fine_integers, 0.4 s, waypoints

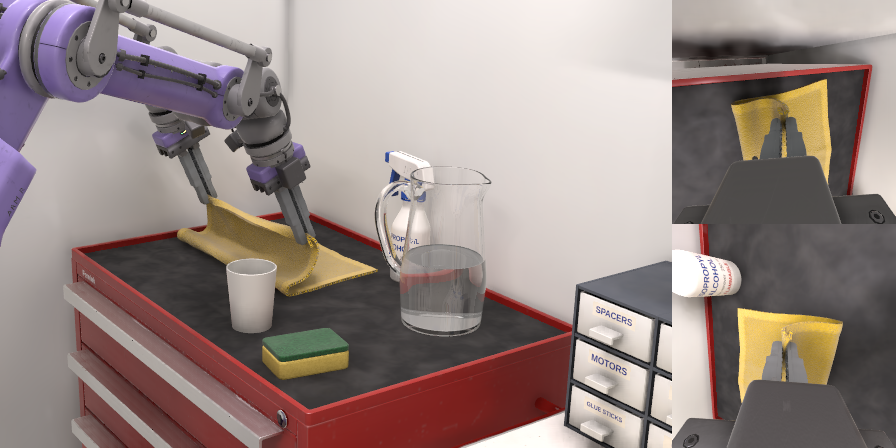R 587 122 873, 40 2 -92, -92 -4 -40, 4. L 571 394 872, 39 2 -92, 92 5 40, 5. Camera -253 -1147 1350, 55 78 -29, 82 -57 2
58736,12219,87252,-20399,19422,-4033,405,57072,39391,87205,19496,20498,4177,462

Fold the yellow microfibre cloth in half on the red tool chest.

58897,12172,87085,-20359,19385,-4104,0,57185,39371,87010,19475,20470,4193,416
